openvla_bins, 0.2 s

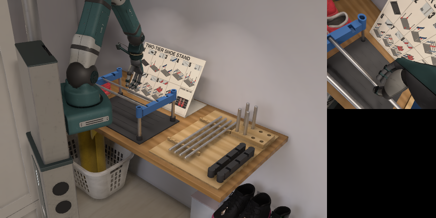R -163 -115 1775, -39 92 -3, 49 24 84, 18, tips 15 30 124, 24 63 125, 6 64 125. Base. Camera 929, 2 -88 -48

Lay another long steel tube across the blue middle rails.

138 112 114 128 128 128 48 128 128 128 128 128 128 128 128 128 128 128 128
